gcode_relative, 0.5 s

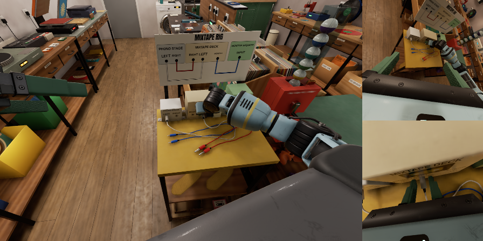R 642 -341 880, 54 -12 -83, -23 -97 -1, 30. L 409 97 1248, 53 -63 -56, -48 -77 42, 110. Base. Camera 139 -29 1403, 66 -25 -70, -35 -94 0

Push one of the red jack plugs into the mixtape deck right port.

T1 G91 G1 X-33.6 Y13.2 Z24.8 A-0.4 B0.8 C28.6 S29.6
